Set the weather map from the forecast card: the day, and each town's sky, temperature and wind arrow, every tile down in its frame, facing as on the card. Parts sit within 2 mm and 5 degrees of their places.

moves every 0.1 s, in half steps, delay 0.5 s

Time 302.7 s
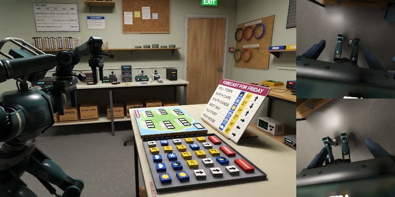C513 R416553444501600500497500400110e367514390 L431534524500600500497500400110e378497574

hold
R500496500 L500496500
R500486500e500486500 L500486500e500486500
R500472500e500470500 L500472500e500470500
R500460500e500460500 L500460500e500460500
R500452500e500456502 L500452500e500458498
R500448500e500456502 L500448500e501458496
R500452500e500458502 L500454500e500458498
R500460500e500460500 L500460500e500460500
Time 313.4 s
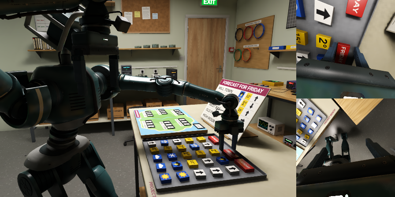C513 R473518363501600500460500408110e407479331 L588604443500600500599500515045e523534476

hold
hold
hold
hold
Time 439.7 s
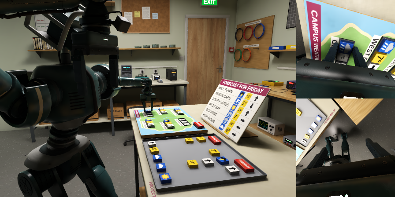C513 R473518363501600500460500408110e407479331 L501600591500600500599500515048e429537570

L538484412500502500500e523500505
L547492392500502500500e539504507
L552496380500502500500e549500509
L554498377500504500500e568496509
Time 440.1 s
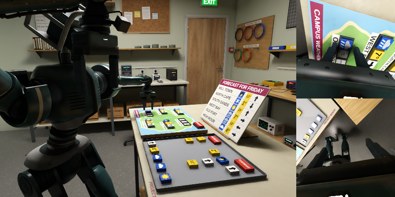C513 R473518363501600500460500408110e407479331 L501596591500600500599500516050e429537570

L553500377e576498507
L554500377498502500500
L554500379498502500500
L554500377500504500500
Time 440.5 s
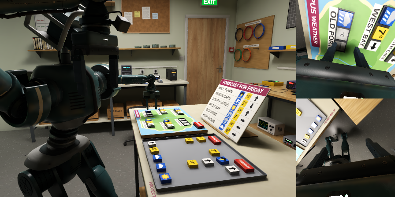C513 R473518363501600500460500408110e407479331 L509592572500600500599500514050e433536571

L553498377
L553498377498502500500
L554498377498502500500
L554500377
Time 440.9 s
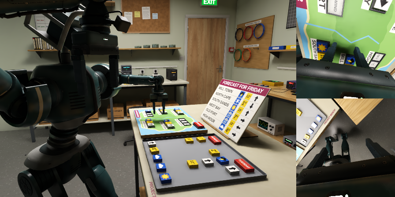C513 R473518363501600500460500408110e407479331 L519592549500600501599500512050e450535572

L554500377500504500500
L552502379e604480419
L550510380
L550518388498502498500
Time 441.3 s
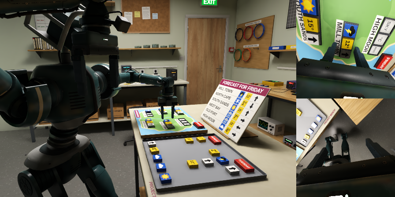C513 R473518363501600500460500408110e407479331 L531592519500600500600500510050e475530568

L539526410
L526528438
L516522467500502500500
L507516487
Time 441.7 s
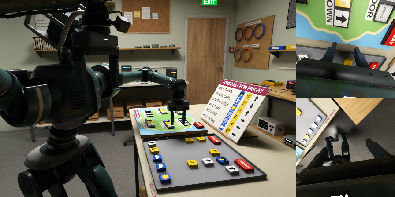C513 R473518363501600499460500408110e407479331 L542592492499600500600501507050e500527553

L503508497
L500504500
hold
hold
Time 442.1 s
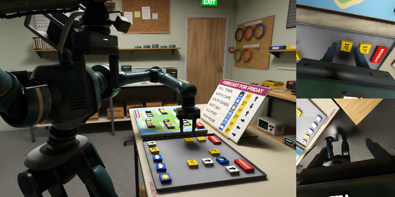C513 R473518363501600500460500408110e407479331 L551597473500600500600500507050e513526536

hold
hold
hold
L500500502
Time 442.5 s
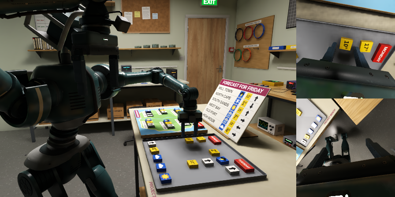C513 R473518363501600500460500408110e407479331 L552599471500600500600500506050e515527534

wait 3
L500506500
L500514500500498498500
L500520500
L500522500498500500495
L502518500
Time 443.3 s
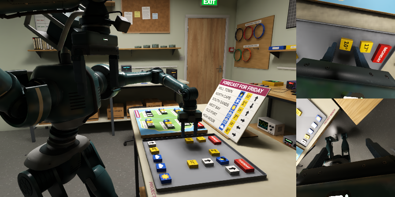C513 R473518363501600500460500408110e407479331 L551600471500600500600500506050e515527534

L502512500
hold
hold
L500500500500500500482
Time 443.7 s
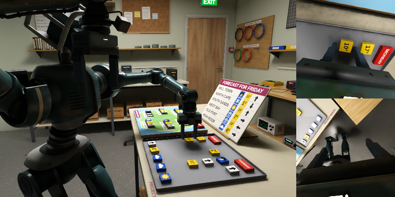C513 R473518363501600500460500408110e407479331 L551603471500600500600500507050e515528534

hold
hold
hold
hold
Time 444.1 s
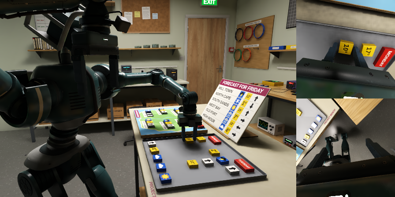C513 R473518363501600500460500408110e407479331 L552605471500600500600500506045e515529534

hold
L500490500
L500480500
L497466503
L494458509
L488454526500498500500
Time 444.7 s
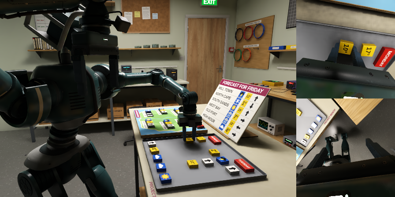C513 R473518363501600500460500408110e407479331 L552605471500600500600500506035e515529534

L479458549
L464470576
L456484595500498500500
L451494606
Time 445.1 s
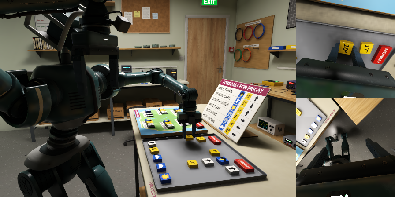C513 R473518363501600500460500408110e407479331 L551601471500600500600500506035e514528535

L449500609502498502500
L448502611502498502500
L449502609
L449500609502496500500
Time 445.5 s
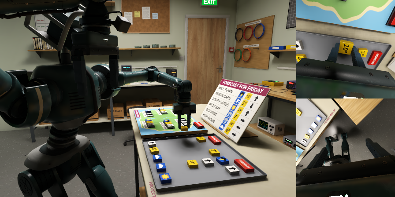C513 R473518363501600500460500408110e407479331 L546592484501600500600499508035e507526545

L451500610e391520539
L451502610500498500500e389524530
L449502609500498502500e391524520
L449500609e397518512
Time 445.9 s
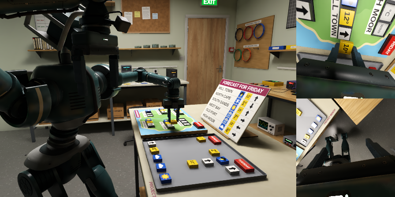C513 R473518363501600500460500408110e407479331 L535591508500600499600500509035e487529562

L449500609500496500500e403516503
L449502609
L451502610
L451502610502498500500e432504491
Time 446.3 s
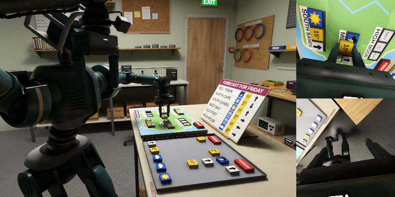C513 R473518363501600500460500408110e407479331 L524591531501600500599500511035e463533571

L452502604e445506490
L457508589502498500500e459504491
L468512571
L482516545
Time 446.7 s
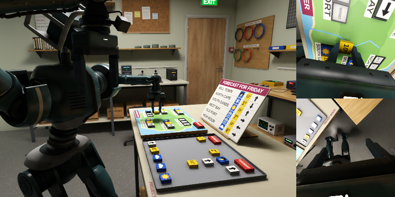C513 R473518363501600500460500408110e407479331 L513591555501600499599500513035e442537572

L491516523500498500500
L496514507
L500510502
hold
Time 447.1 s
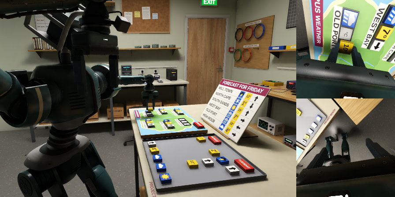C513 R473518363501600500460500408110e407479331 L504592576500600500599500515035e430537570

hold
hold
L500500500
L500502500
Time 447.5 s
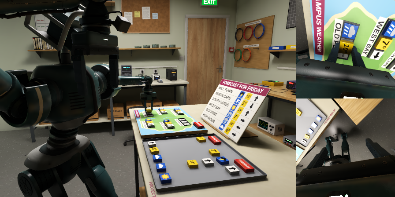C513 R473518363501600500460500408110e407479331 L502595581500600500599500515035e427537570

L500506500
L502510500500502500500
L502512498
L500514498
L500514500
L500510500
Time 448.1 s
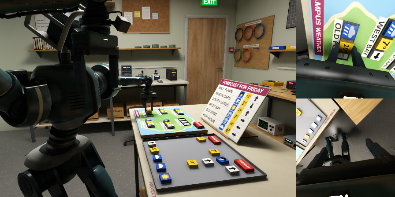C513 R473518363501600500460500408110e407479331 L502596581500600500599500515035e428538570

L500506500
hold
hold
L500502500500500500510
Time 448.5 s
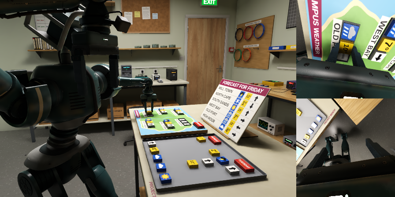C513 R473518363501600500460500408110e407479331 L502599581500600500599500514035e428538570

L500502500500500500508
hold
hold
L500496500500500500507
L500490500e498502500
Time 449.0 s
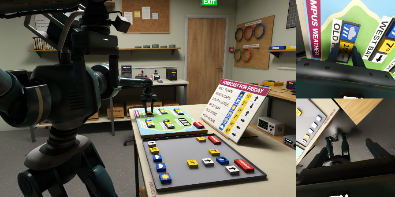C513 R473518363501600500460500408110e407479331 L502600581500600500599500514035e428538570

L500482498e498502500
L501474494500502500500
L509470479500508500500
L520472457500518500500
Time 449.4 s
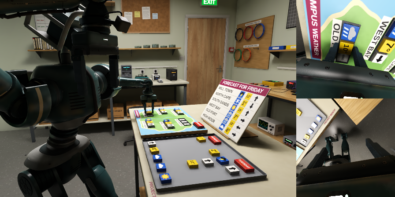C513 R473518363501600500460500408110e407479331 L502600581500600500599500514043e428538570

L532478431500528500500e527500506
L540488406500536500500e539498509
L541496390500542500500e551496510
L537500383500546502500e559496509
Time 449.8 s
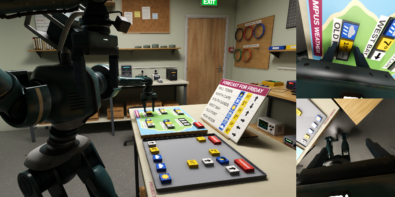C513 R473518363501600500460500408110e407479331 L502597580500600500599499514050e428538570

L531500380500546500500e566492507
L525500379500546500500e569492505
L520500377500546500500e580492500
L516498376500546500500e589486496
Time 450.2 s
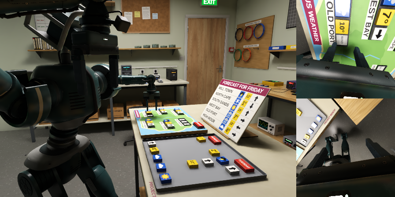C513 R473518363501600500460500408110e407479331 L509592566501600500600499495050e433537571

L507500377498546500500e591484490
L500500375498546500500e597484481
L493500375500544500500e605484472
L487500376500544500500
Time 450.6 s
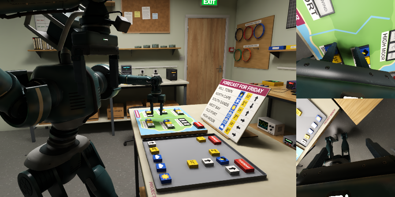C513 R473518363501600500460500408110e407479331 L515592540500600501592500461050e447535573

L480500379500546500500
L474500379498546500500
L470506380498546502500e610480420
L466514388500544502500e605482407
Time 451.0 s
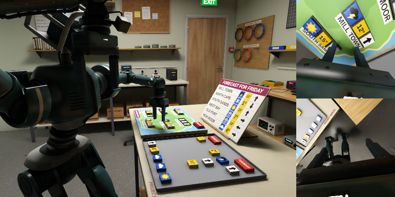C513 R473518363501600500460500408110e407479331 L517592517500600500576500435050e468532570

L469522403500536500500e588492411
L475528429498528500500e559502429
L483526455498518500500
L493520478498508500500
